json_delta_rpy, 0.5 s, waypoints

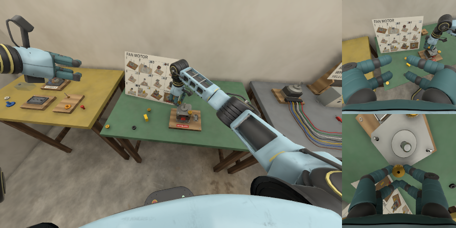R 596 -133 934, 0 1 -100, -65 76 1, 15, tips 17 -17 131, 19 15 130, -19 5 127, -19 -4 126. L 522 224 1238, 67 -47 -57, -58 -82 0, 24, tips 19 20 109, 19 -20 109, -19 -20 109, -19 20 109. Base. Camera 126 -13 1443, 60 -10 -79, -17 -99 0

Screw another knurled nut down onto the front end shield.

{"right": {"position": {"x": 2.0, "y": -0.3, "z": 0.0}, "rotation": {"roll": 0.0, "pitch": -0.2, "yaw": -4.4}, "grip": 0.00, "thumb": {"thumb_x": 1.9, "thumb_y": 26.9, "thumb_z": -15.0}, "index": {"index_x": -1.0, "index_y": -37.0, "index_z": -23.5}, "middle": {"middle_x": 0.0, "middle_y": -25.5, "middle_z": -18.5}, "ring": {"ring_x": 0.0, "ring_y": 25.5, "ring_z": -18.5}}, "left": {"position": {"x": 1.3, "y": 0.9, "z": -1.0}, "rotation": {"roll": 0.0, "pitch": 0.2, "yaw": 0.0}, "thumb": {"thumb_x": 0.0, "thumb_y": 0.3, "thumb_z": -0.1}, "index": {"index_x": 0.0, "index_y": -0.1, "index_z": -0.1}, "middle": {"middle_x": 0.0, "middle_y": 0.3, "middle_z": -0.1}, "ring": {"ring_x": 0.0, "ring_y": 0.1, "ring_z": -0.1}}, "base": {"forward": 0.0, "left": -0.3, "turn_left": -0.1}}
